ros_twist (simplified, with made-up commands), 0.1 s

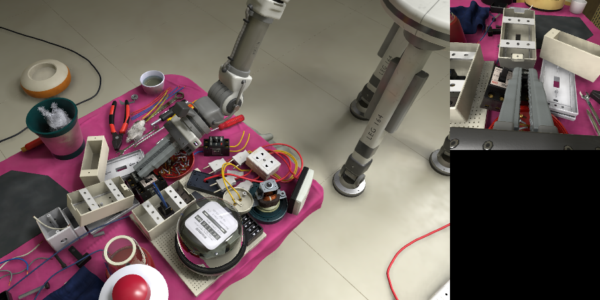R 703 -248 312, 92 -11 -37, -11 -99 0, 9. Camera 890 249 1019, -40 -47 -79, -75 66 -1

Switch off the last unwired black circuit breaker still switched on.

twist: {linear: {x: 0.000, y: 0.000, z: 0.000}, angular: {x: 0.00, y: 0.00, z: 0.00}}
gripper: {position: 0.000}
